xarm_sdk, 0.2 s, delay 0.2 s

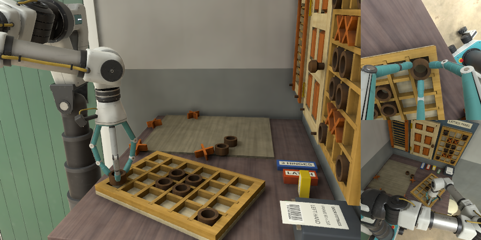R 305 -394 58, -1 1 -100, -38 93 1, 40, tips 0 -27 199, 22 13 199, -23 13 199. Base. Camera 600 -1120 458, -15 93 -32, 99 14 -4
arm.set_servo_cartesian([305.0, -393.6, 58.4, 179.4, -0.2, -158.0])
arm.set_gripper_position(192)
arm.move_thumb(0.0, -26.9, 198.6)
arm.move_index(22.4, 12.7, 199.2)
arm.move_middle(-22.5, 12.8, 199.2)
base.move(0.0, 0.0, 0.0)

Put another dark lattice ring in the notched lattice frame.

arm.set_servo_cartesian([305.2, -393.5, 47.1, 179.5, -0.1, -158.0])
arm.set_gripper_position(121)
arm.move_thumb(0.0, -17.8, 196.6)
arm.move_index(9.4, 5.4, 195.1)
arm.move_middle(-9.6, 5.4, 195.1)
base.move(0.1, -0.2, 0.0)
